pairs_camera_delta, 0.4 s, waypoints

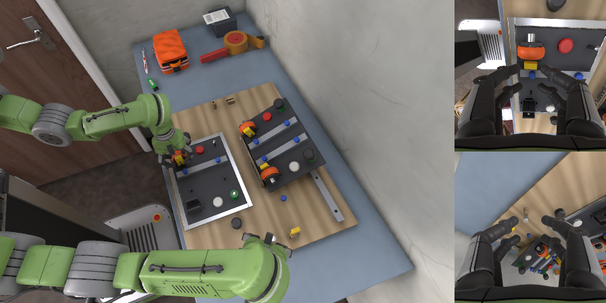R 94 243 650, 18 20 96, -94 -27 23, 37, tips 18 -26 147, 18 26 147, -18 26 147, -18 -26 146. L -162 22 862, 8 49 87, 94 -33 11, 31, tips 19 24 146, 18 -24 146, -18 -21 147, -18 22 147. Base. Camera 856, -8 -49 -87

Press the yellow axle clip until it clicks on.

R: position x=+0 y=+0 z=+0 grip=+1 thumb thumb_x=+0 thumb_y=+0 thumb_z=+0 middle middle_x=+0 middle_y=+0 middle_z=+0 ring ring_x=+0 ring_y=+0 ring_z=+0 | L: position x=+0 y=-1 z=-3 rotation rx=+0.6 ry=+0.4 rz=+0.0 grip=-13 thumb thumb_x=+0 thumb_y=-7 thumb_z=+0 index index_x=+0 index_y=+7 index_z=+0 middle middle_x=+0 middle_y=+8 middle_z=+0 ring ring_x=+0 ring_y=-10 ring_z=+0 | base forward=+0 left=+0 turn_left=+0.0
